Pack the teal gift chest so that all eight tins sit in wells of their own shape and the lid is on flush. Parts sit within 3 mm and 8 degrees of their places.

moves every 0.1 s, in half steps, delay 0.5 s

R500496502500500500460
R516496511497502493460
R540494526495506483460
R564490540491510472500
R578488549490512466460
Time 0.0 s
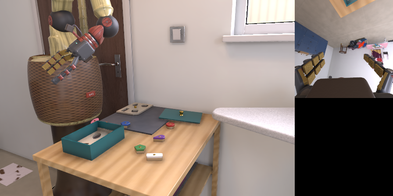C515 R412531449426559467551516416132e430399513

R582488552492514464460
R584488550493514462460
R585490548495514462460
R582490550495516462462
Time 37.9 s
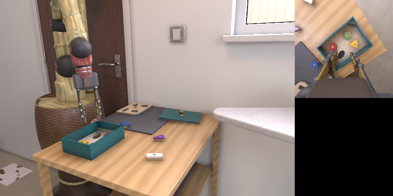C515 R438578476507599492409503459045e398435547

R478502577500534488500
R479502578501536486500
R479504578501536486500
R478504577501534484500
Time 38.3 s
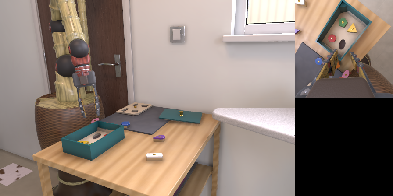C515 R434579492513598486402510484045e390433562

R478504575501532484500
R481504568503528486500
R485502556502524488500
R491500535501516492500e409582562
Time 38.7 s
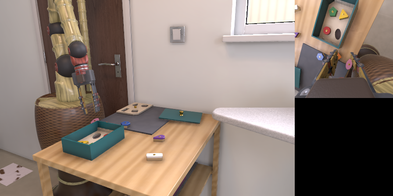C515 R430580508518597481402519508045e380434578

Re459540525
hold
hold
R500498498
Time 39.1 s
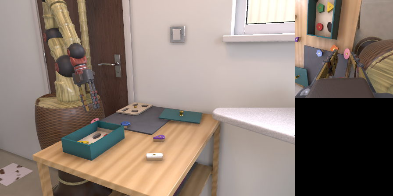C515 R426581523523594476409529529045e362442596

R498498500
R499502496506500503500
R502512490515498507500
R507522483527498509500
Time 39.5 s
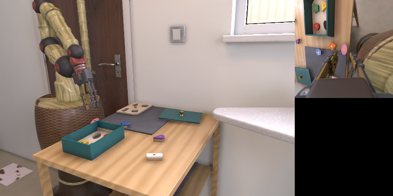C515 R425581528524594474413533536045e350453604

R510528479535498511500
R510530478536498513500
R508534477536496513500
R508536481532496512500
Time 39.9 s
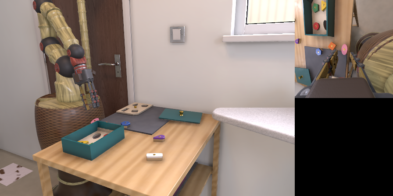C515 R425581528523594476412531536045e352452603

R506536487527498509500
R505534495517500507479
R502532502507500503500
R499522506
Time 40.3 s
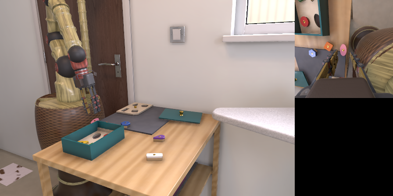C515 R427587524516599497410516540045e374445586

R499508504
hold
hold
hold
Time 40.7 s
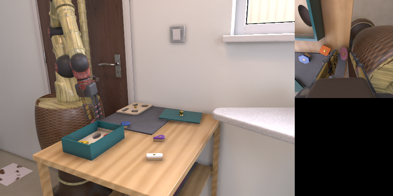C515 R429595521509598518408501540045e389445563

R498498500
hold
R498498500500500500504
hold
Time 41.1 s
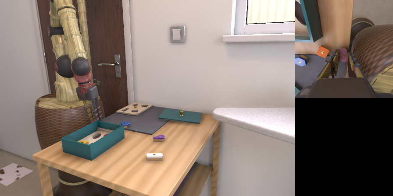C515 R429598522508598518408500540031e391446560

hold
hold
hold
R496498499
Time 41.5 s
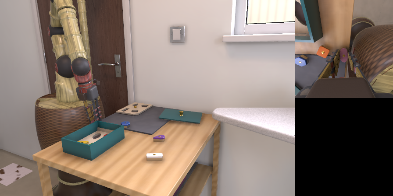C515 R429598521508598518408500540030e391446560

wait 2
R498500500
hold
R498494500
R498472500496500499500
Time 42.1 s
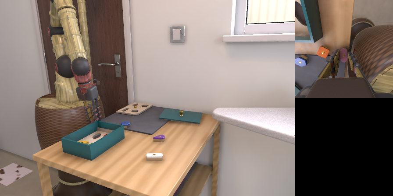C515 R429598521508598518408500540030e391446560

R500446498491498502500
R504422489482494507500
R509416471478490510500
R518428444480486509500
R525452419487482506500
R528476402493482505500
R527490397495482503500
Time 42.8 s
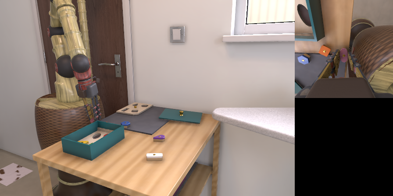C515 R429593521508599515408501539030e388444565

R527498397498482502500
R524502403496482499500
R522512417496486499500
R516520438496490499500
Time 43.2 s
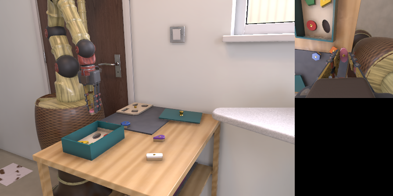C515 R432579511502600502405501531030e384440570

R508518467498494500500
R502510488
hold
hold
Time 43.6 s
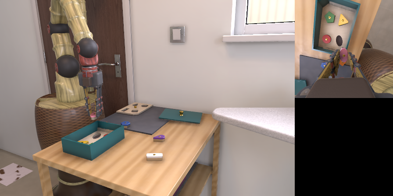C515 R439579488500600501401500517030e396442552

R500498502
hold
hold
hold
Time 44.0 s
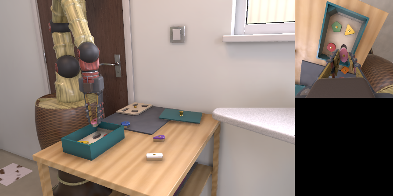C515 R440583481500600501401500514030e399443547

R498520502500500498500
R498542502
R498558502
R498554500500500500500
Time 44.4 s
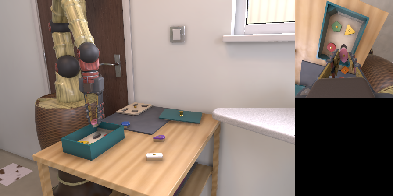C515 R440583482500600500401500514030e399443547

R498540500
R498524502500500500515
R500514502498500500506
R500510502
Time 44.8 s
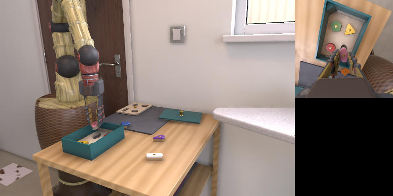C515 R440587482500600501401500514030e401445544

hold
hold
hold
R498498502
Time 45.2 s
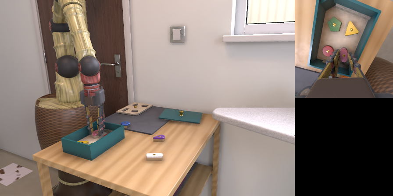C515 R440597481500600501401500514030e404448539

hold
hold
hold
R498466502
R499434504
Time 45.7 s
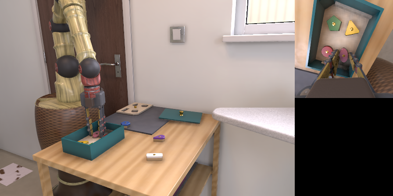C515 R440598481500600501401500514037e405449538

R504408513500500498500
R510406532501498496492
R521426563501498492500
R530456591502496490500
R533484608502496488500
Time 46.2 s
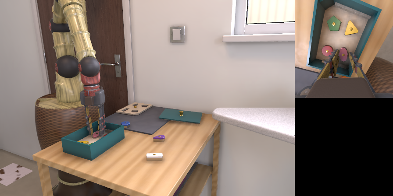C515 R440595481500600501401500514037e404448539

R534496610501496486500
R534502612503496486500
R534502612503496486500
R534502612503496484500
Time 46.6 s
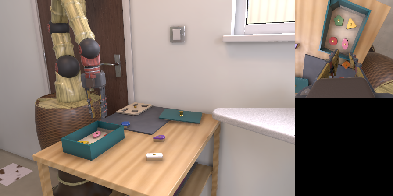C515 R443579490504600500401504513037e396441553

R534504612503496484500
R534504610503496484500
R534504610503494484500
R534502610503494484500
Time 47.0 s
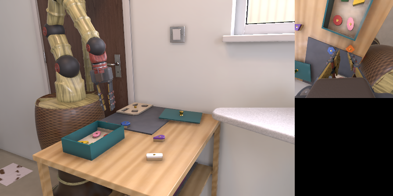C515 R451578513512599500401512510029e387440566

R534502612505496487500
R534502612505496487500
R532504610503496486500
R528502599503496486500
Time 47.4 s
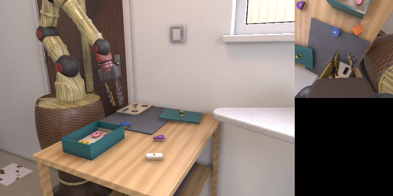C515 R460579538522597499403522506029e376440572

R522500581504496489500
R511500549
R502498521
hold
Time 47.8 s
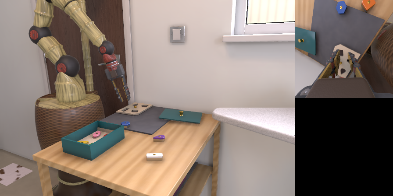C515 R466580558530595500405530504029e373440569

hold
R503506505499494506500
R511516508497490516500
R519524510495484526500
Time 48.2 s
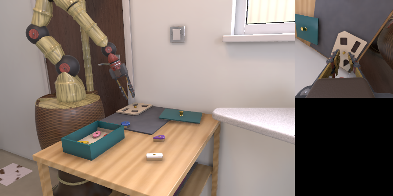C515 R471581571535594501406535502029e375440565

R521528510495482529500
R520530512496480532500
R518532512496480530500
R517532509498484524500
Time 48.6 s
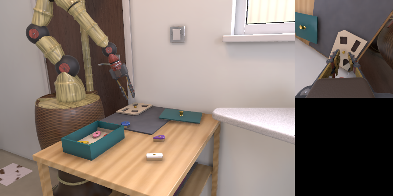C515 R471582572533595502405533500029e377439566

R511532506499488516479
R504530503501494508500
R498526500
R496516499
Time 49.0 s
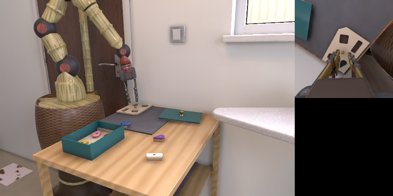C515 R476589574509600501402509485029e403440568

hold
hold
hold
hold
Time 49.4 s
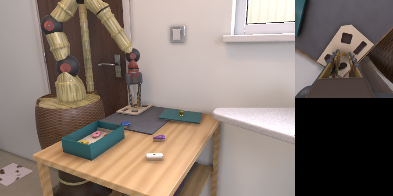C515 R478596575500600501402500480029e413443569

hold
R498468500500500500495
R497436495
R490412476
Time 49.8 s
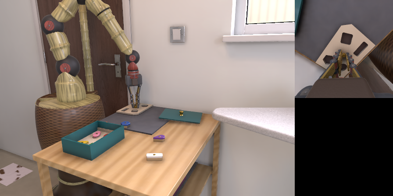C515 R478597575501600501402501480012e415444569

R482412452
R475430424
R471454405498500502504
R467476394
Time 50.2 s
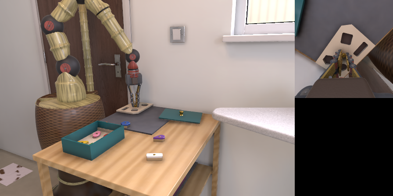C515 R478594575501600501402501480011e414443569

R465486392
R466492390
R464496389
R464498388
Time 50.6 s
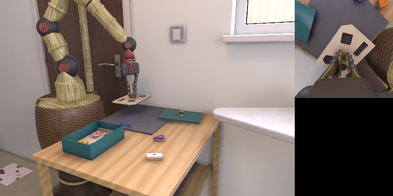C515 R474578561501600502402502480011e397437566

R464498388
R464498388
R464496389
R464496389
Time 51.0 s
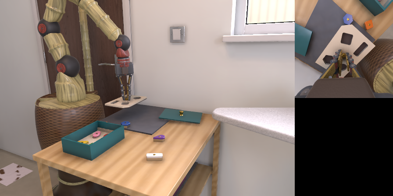C515 R468576542501600502402502480011e394436564

R464498388
R464498388
R464498388
R464500388
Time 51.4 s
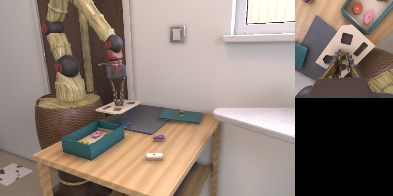C515 R461576519501600502402501480011e395436561

R465506392
R472520409
R480532433
R488526465
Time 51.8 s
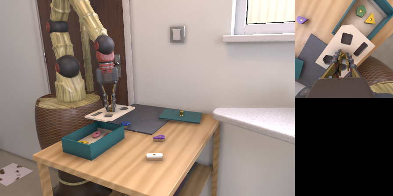C515 R454576496501600502402501480011e399437554

R494512489
hold
hold
hold
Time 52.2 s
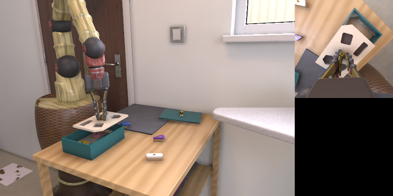C515 R447581475501600501402501480011e404441539

hold
R479496480501498492500
R464494463503496484500
R469502470
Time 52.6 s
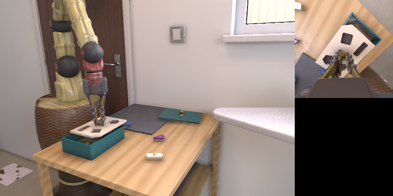C515 R447582473500600500402500480011e405442538

R486510487
R494512499
R494504501498500502500
R496506501497500507500
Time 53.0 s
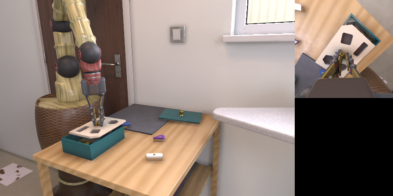C515 R443582470506600502403506478011e403442536

R502514502497500514500
R504526501500500512500
R504534503501500504515
R498528502500500500506
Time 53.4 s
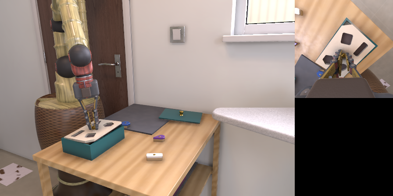C515 R441585468507600502403507478011e403443534

R498516502
hold
hold
hold
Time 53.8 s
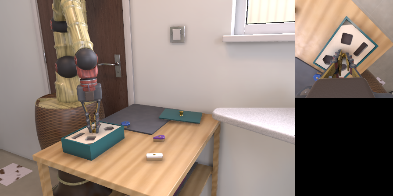C515 R442589468500600501402500478011e406444532

hold
hold
R500472502
R499444508498498498534
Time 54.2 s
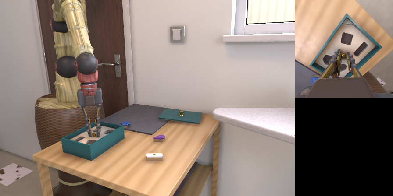C515 R441592468500600501402500478018e407446530

R498428534495494495500
R496436566492488490500
R495458593486482487500
R495482603484478487500
R494500607482478487500e439496607
R496506607482478487500
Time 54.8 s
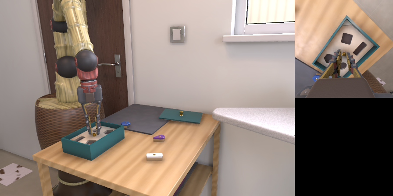C515 R442587468500600500403501477018e405444533

R494510609482478487500
R495508605482478487500
R496508589486482489500
R496506566489486492500
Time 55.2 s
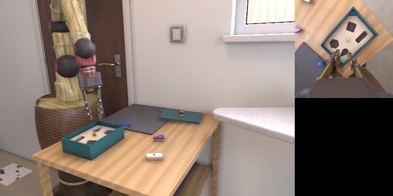C515 R441579487510599490407506464037e391437560

R499502536
R499500514500496498500
R502498500
hold
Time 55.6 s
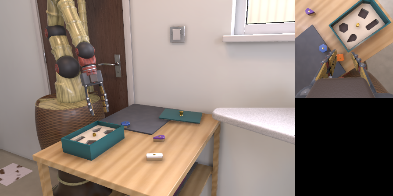C515 R440581506520596479413507451052e379439575

R500498498502500500500e517486485
R501506494509500504500
R504516489517500507500
R507528485527498509500
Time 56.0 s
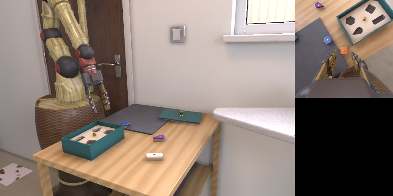C515 R440582516525594475417507445052e371440581

R512530482533498510500
R512532482535498511500
R510536481532498512500
R506536487527498509500
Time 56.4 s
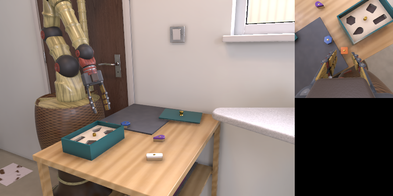C515 R440583515523595480417509445052e378438576

R505534493519498508476
R504530499509500504500
R502526502
R499516504
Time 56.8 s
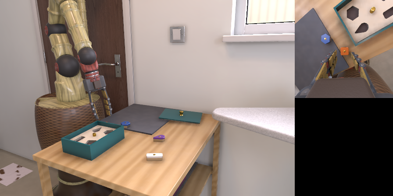C515 R443589512517599499417514446052e390439563

hold
hold
hold
hold
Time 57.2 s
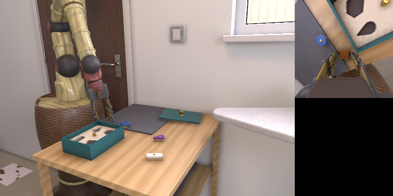C515 R444597510511598515416517448052e401442548

hold
R500466500495496503500
R500436500491492504500
R501416486484482507500
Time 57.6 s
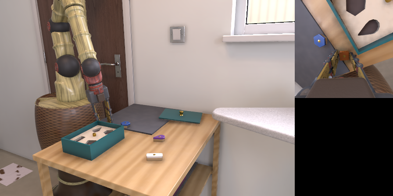C515 R444599510511598514416517448036e402443546

R497420471484474511500
R500434445486466512500
R499454429490462508500
R495470416493462507500
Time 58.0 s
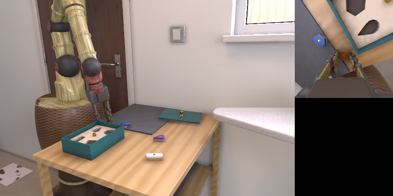C515 R444597510510599513417516447035e401442548

R494480411493462505500
R493486407496460501500
R491494405498458502500
R492496403498460500500
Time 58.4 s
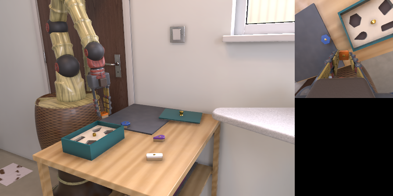C515 R445581503502600503429503430035e396437555

R494498401498460500500
R494500401498460500500
R496506404498460502500
R495518418498466500500
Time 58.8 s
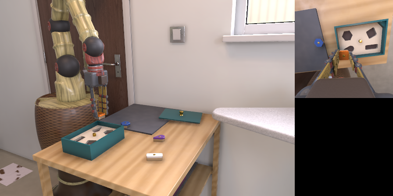C515 R444577487499600501448500415035e399437549

R496526436496472499500
R496522465496484499500
R498510489
hold
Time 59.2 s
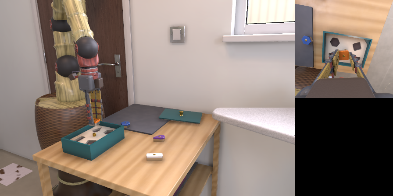C515 R443577467499600501474501403035e404441536

hold
hold
hold
hold
